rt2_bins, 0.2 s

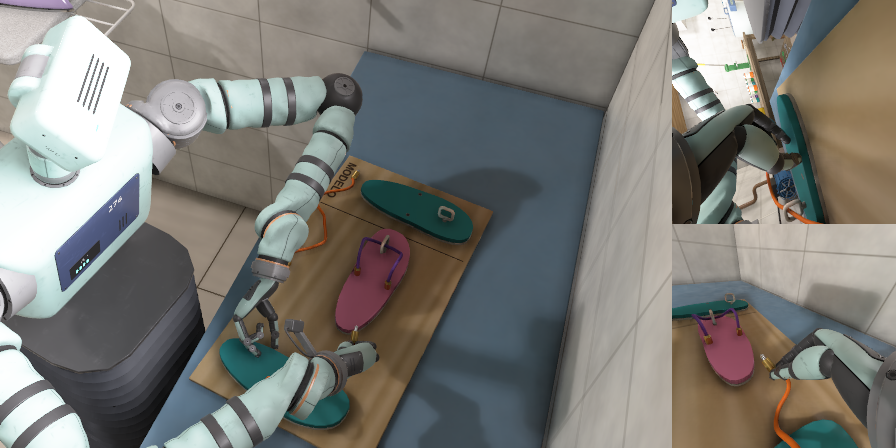R 543 98 864, -37 52 -77, 81 59 1, 0, tips 14 35 106, 13 50 106, 5 37 57. L 409 36 836, 65 -41 -64, 54 84 0, 9, tips 13 -24 104, 13 -55 105, 5 -36 63. Base. Camera 768 -415 1874, -29 56 -78, 87 49 3

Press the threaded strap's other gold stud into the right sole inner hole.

0 126 127 129 123 122 137 255 128 128 128 128 128 128 128 128 128 128 128 128 128 128 128 225 128 128 128 128 128 128 128 128 128 128 128 128
